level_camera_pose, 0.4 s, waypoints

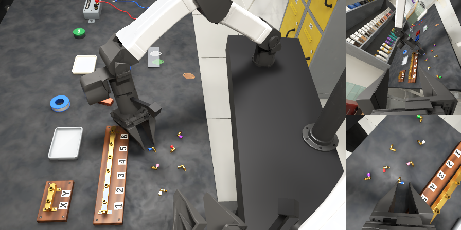R -56 671 492, 24 91 -34, -81 0 -58, 28. L 44 481 243, -55 21 81, 67 68 29, 75. Camera 696, 1 75 66, 100 -1 0
R486668373524591466419500442028 L511620311445521581567568529075

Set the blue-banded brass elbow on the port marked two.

R488670373524586454412499452028
